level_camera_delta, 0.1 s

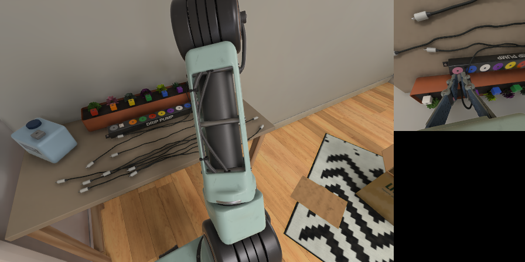R 1 488 706, -33 84 43, -78 2 -63, 11. Base. Camera 1348, 0 71 70, 100 0 0

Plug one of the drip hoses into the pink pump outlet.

R501507501501500499489 B500500500
